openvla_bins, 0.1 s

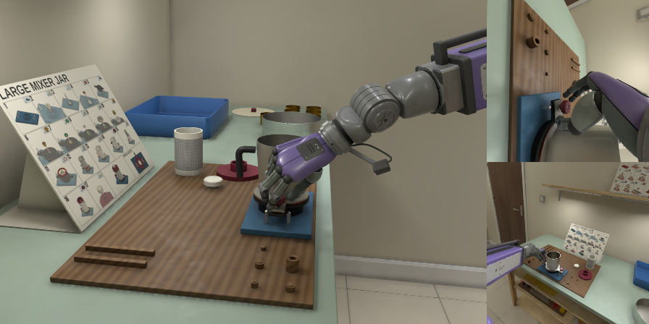R 69 66 897, -33 65 68, -83 14 -54, 40, tips 15 20 122, 24 74 123, 6 75 123, -8 32 78, -18 32 70. Base. Camera 406, 2 -95 -30

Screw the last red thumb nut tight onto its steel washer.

128 128 128 127 118 123 109 128 128 128 128 128 128 128 128 128 128 128 128 128 128 128 128 128 128
